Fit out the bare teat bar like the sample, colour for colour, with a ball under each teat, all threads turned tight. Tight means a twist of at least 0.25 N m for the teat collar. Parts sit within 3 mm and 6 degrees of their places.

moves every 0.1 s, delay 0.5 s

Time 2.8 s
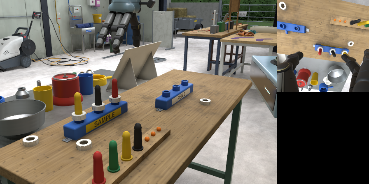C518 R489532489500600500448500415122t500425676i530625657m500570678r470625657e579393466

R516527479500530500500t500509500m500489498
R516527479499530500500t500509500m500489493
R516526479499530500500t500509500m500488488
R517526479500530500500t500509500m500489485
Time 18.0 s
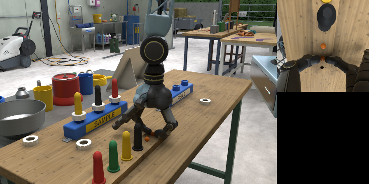C518 R510596447500600500413500550011t500481658i530625657m500515660r470625657e536414447

R506476515i500495504r500495504
R511478527i500495503r500495503
R515482540t500502499i500497502m500497498r500497502
R518487549i500499501r500499501
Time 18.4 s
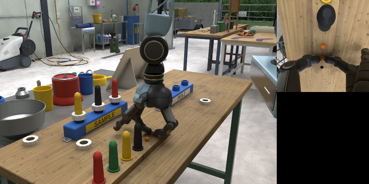C518 R510594447500600500413500550011t500481657i530617663m500515660r470617663e538412447

R520492553i500498501r500498501
R521494554i500499500m500497499r500499500
R520494553i500501499r500501499
R520494552i500499500r500499500
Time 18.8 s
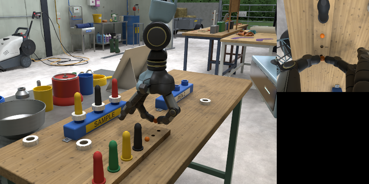C518 R514585457500600500413500550011t500481658i530610668m500515660r470610668e548406454

R520495553
R520495554501501500500
R521494555
R521494555
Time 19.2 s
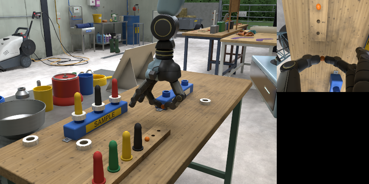C518 R522582479500600499413500550010t500481658i530609669m500515660r470609669e557403469

R520494555
R521494555500501500500
R520494555
R521494555
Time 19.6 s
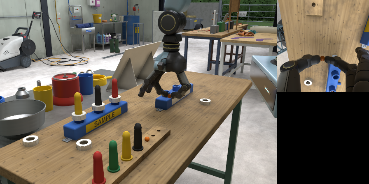C518 R529580501500600500414500551010t500481658i530607669m500515660r470607669e565402481

R521494555
R521494555
R521495554
R520496553
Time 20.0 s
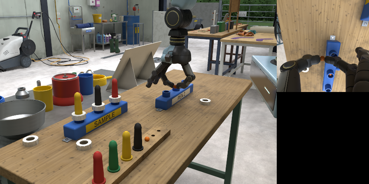C518 R537577524499600499414500551010t500481658i530607669m500515660r470607669e575403493

R519499551501501499500
R517504545
R513511535
R508517522
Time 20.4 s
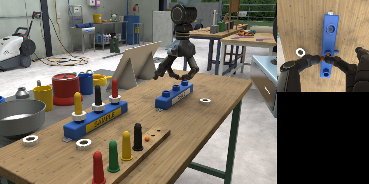C518 R545575547500600499414500551010t500481658i530607669m500515660r470607669e582406503

R505520511
R501517504
R500512500
hold
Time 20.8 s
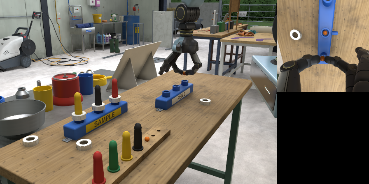C518 R552576566500600499415500552010t500481658i530607669m500515660r470607669e586410512

hold
hold
R500500500
hold
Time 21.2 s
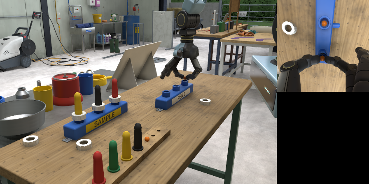C518 R553583569500600500415500552010t500481658i530607669m500515660r470607669e584415518

hold
R500499500
Rt500501500m500499500
R500499500t500499500m500501500
hold
Rt500499500
Rt500498500m500501500
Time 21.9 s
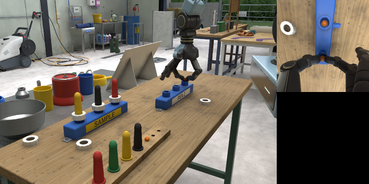C518 R553583569500600500415500552010t500481658i530607669m500515660r470607669e584415518

Rt500497500m500503500
R500499500t500495500i500504498m500506500r500504498
R500494500t500496500i500510493r500510493
R500489498i500512492m500504500r500512492
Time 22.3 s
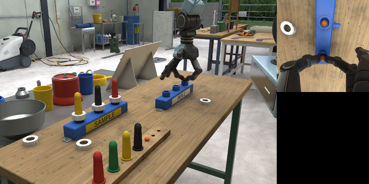C518 R553583569500600500415500552013t500480658i530607669m500516660r470607669e584415518

R498483493t500499500i500511491r500511491
R495481486i500508494r500508494
R489483474i500505496r500505496
R485488463
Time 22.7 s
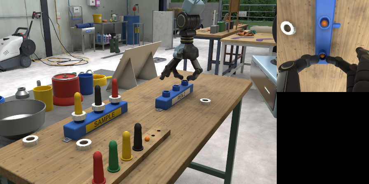C518 R553582569500600500415500552021t500476658i530611667m500521660r470611667e584415517

R482494454i500501499r500501499e494488477
R480499449e491489477
R480501447e487491477
R478502446499499500500e485492476
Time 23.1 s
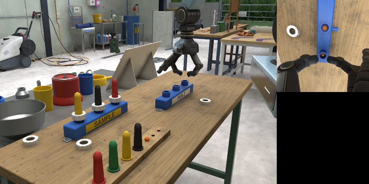C518 R551576563500600500415500552024t500475658i530624658m500522660r470624658e585409510

R479501447e485493476
R480502447
R479501447
R479502447
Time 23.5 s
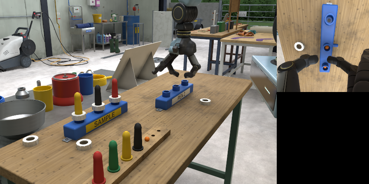C518 R544574543500600501415500552024t500475658i530623659m500522660r470623659e581405500

R479501447
R480502447
R479502447499499501500
R479502447
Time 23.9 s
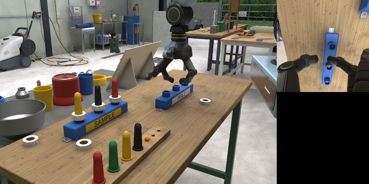C518 R536575521500600500414500551024t500475658i530623659m500522660r470623659e574402489

R480501447500499500500
R479501447
R479502447
R480502448
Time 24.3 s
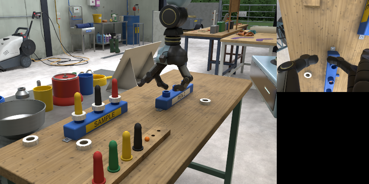C518 R528576499500600500414500551024t500475658i530623659m500522660r470623659e567400478

R480502448
R479501447499499500500
R479502448
R480504451
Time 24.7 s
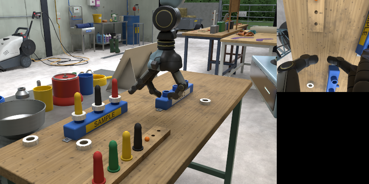C518 R520576477500600501414500551024t500475658i530623659m500522660r470623659e561400464

R484508457
R486512464
R490516475
R494519485
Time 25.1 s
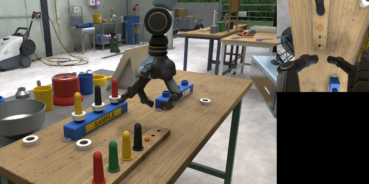C518 R512577455501600501413500550024t500475658i530623659m500522660r470623659e555401452

R497517494
R500512499
R501506500
hold
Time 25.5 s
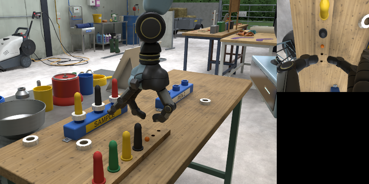C518 R506582440501600501413500550024t500475658i530623659m500522660r470623659e548405442

hold
hold
hold
R499508500
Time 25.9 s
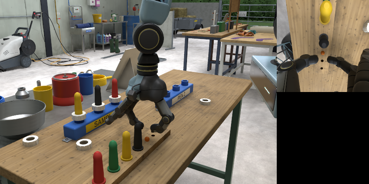C518 R506587439501600500413500550024t500475658i530623659m500522660r470623659e543409441

R498516500
R499520500
R500517500
R501511500
R500507500
R500505500
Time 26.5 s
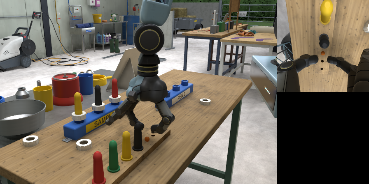C518 R506589438500600500413500550024t500475658i530623659m500522660r470623659e540411441

hold
R501502500
hold
hold
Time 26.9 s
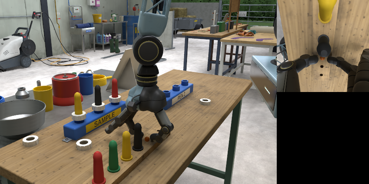C518 R505595438500600500413500550024t500475658i530623659m500522660r470623659e535415441

Rt500503501m500497501
Rt500505501m500496501
hold
R500502500t500504500m500495500
Rt500503500m500495500
Rt500503500m500495500
Rt500503500m500496500
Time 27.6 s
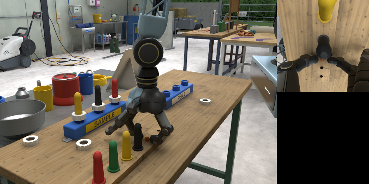C518 R505596438500600500413500550022t500476658i530623659m500521660r470623659e535415441

Rt500499500m500499500
Rt500500499i500499501m500498499r500499501
Ri500496503r500496503
R500499500t500502500i500495504m500497499r500495504
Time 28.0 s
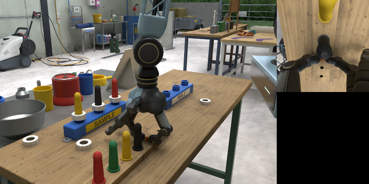C518 R505596438500600500413500550013t500480658i530623659m500516660r470623659e535415441

R501495500i500495504r500495504
R501488502i500494505r500494505
R502480505t500502499i500494504r500494504
R504475514i500497502m500497499r500497502
R507476526
R510480539i500497502r500497502
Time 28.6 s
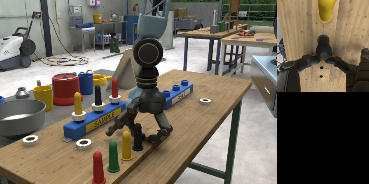C518 R505596438500600500413500550011t500480657i530618662m500515659r470618662e535415441

R513486549
R515489555
R515491556500501500500
R515491556
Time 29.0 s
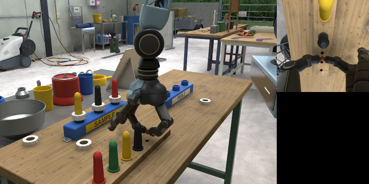C518 R506588442500600500413500550011t500481658i530613667m500515660r470613667e544408445

R515492556e521496535
R516492556e521497534
R516492556
R515491556
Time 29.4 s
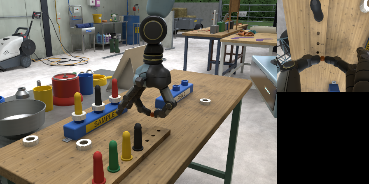C518 R511582462500600500413500550010t500481658i530610669m500515660r470610669e552404460

R515492556501501500500
R515492555
R514493554
R513497550
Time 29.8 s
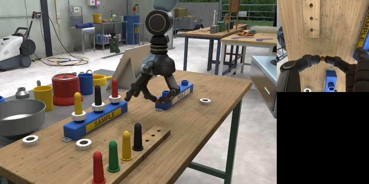C518 R517578485500600499414500550010t500481658i530610669m500515660r470610669e561402474

R512504544
R509512533
R506519519500501500500
R502519509
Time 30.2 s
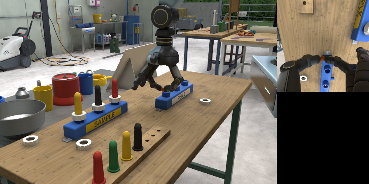C518 R523575508500600500414500551010t500481658i530610669m500515660r470610669e568402485

R501516502
R500510500
hold
hold
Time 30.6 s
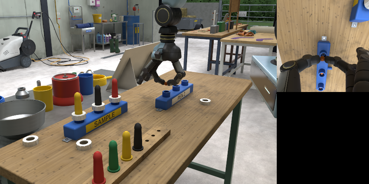C518 R527578525500600500414500551010t500481658i530610669m500515660r470610669e569406495

hold
hold
hold
Rt500501500m500498500
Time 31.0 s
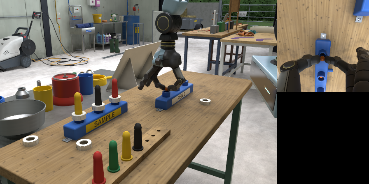C518 R527583526500600499415500552010t500481658i530610669m500515660r470610669e566409498

R500499500t500499500m500499500
Rm500501500
Rt500499500
Rt500499500m500502500
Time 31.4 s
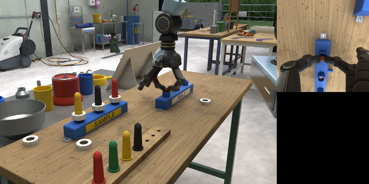C518 R527583526500600500415500552010t500481658i530610669m500515660r470610669e566409497

Rt500498500
Rt500495500i500501499m500505500r500501499
R500498500t500492500i500508494m500509500r500508494
R500494500t500489501i500511492m500512500r500511492
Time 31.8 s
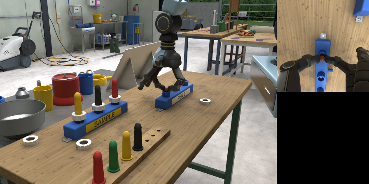C518 R527583526500600500415500552013t500480658i530610669m500516660r470610669e566409497

R500488500t500492501i500511491r500511491
R500480500i500508494r500508494
R500473500t500498500i500505496r500505496
R500467499
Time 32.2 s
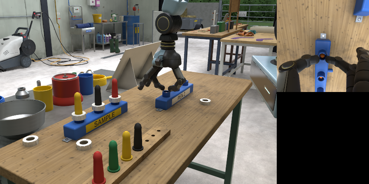C518 R527583526500600500414500552021t500476658i530611667m500520660r470611667e566409497

R499464496i500501499r500501499
R494469486
R489477473
R484487460i500502498r500502498
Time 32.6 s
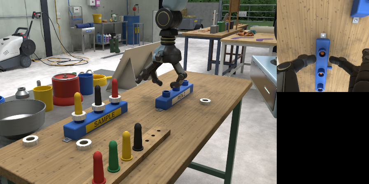C518 R527575526500600500414500552037t500468658i530624658m500529660r470624658e571405493

R481493452i500503497r500503497
R480498448500499499500
R479500447
R478501446
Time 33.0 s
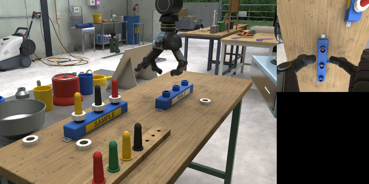C518 R525563520499600500415500552038t500468658i530622659m500529660r470622659e578398483

R479501446i500504496r500504496
R479501447
R479501447
R478501447
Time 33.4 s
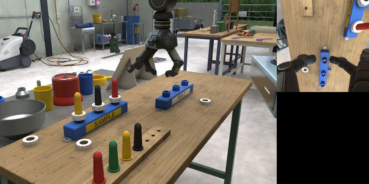C518 R517561500500600501414500551038t500468658i530622659m500529660r470622659e575396472

R478501447e488502485
R479501447
R480501447499499501500
R479501446
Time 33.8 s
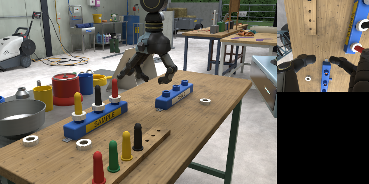C518 R509562478501600501414500551038t500468658i530622659m500529660r470622659e570396463

R479501446
R479501447
R479501447
R478501446
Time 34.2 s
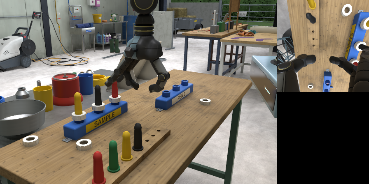C518 R501562456500600501414500551038t500468658i530622659m500529660r470622659e565397456

R479501446499499500500
R479501447
R479501447
R480502448
